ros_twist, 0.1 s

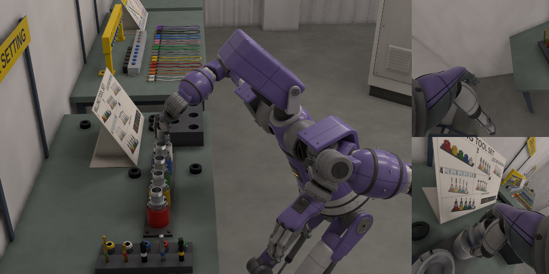R 332 -522 116, 1 -1 -100, 11 -99 1, 54, tips 16 12 124, 24 82 125, 6 82 125, -10 43 56. L 335 428 322, 0 0 -100, -99 -17 0, 96, tips 15 12 123, 21 -106 124, 4 -106 125, -13 -107 122. Base. Camera 923 1281 1217, -34 -79 -50, -91 40 -1

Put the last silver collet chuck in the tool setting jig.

right_twist: {linear: {x: -0.003, y: -0.002, z: -0.038}, angular: {x: 0.00, y: 0.00, z: 0.00}}
right_gripper: {position: 0.039}
right_thumb: {thumb_x: 0.000, thumb_y: 0.000, thumb_z: 0.000}
right_index: {index_x: 0.000, index_y: 0.000, index_z: 0.000}
right_middle: {middle_x: 0.000, middle_y: 0.000, middle_z: 0.000}
right_ring: {ring_x: 0.000, ring_y: 0.000, ring_z: 0.000}
left_twist: {linear: {x: 0.000, y: 0.000, z: 0.000}, angular: {x: 0.00, y: 0.00, z: 0.00}}
left_gripper: {position: 0.096}
left_thumb: {thumb_x: 0.000, thumb_y: 0.000, thumb_z: 0.000}
left_index: {index_x: 0.000, index_y: 0.000, index_z: 0.000}
left_middle: {middle_x: 0.000, middle_y: 0.000, middle_z: 0.000}
left_ring: {ring_x: 0.000, ring_y: 0.000, ring_z: 0.000}
cmd_vel: {linear: {x: 0.000, y: 0.000}, angular: {z: 0.00}}
